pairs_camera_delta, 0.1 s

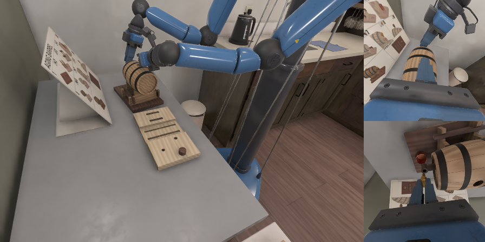R -254 -292 878, -36 83 42, 60 55 -59, 10. L -168 -252 774, -57 -16 81, 81 -31 50, 0. Base. Camera 515, 9 -77 -63

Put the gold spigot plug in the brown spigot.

R: position x=+0 y=+1 z=+0 rotation rx=+0.3 ry=+0.0 rz=+0.0 grip=-10 | L: position x=+0 y=+1 z=+0 grip=+1 | base forward=+0 left=+0 turn_left=+0.0
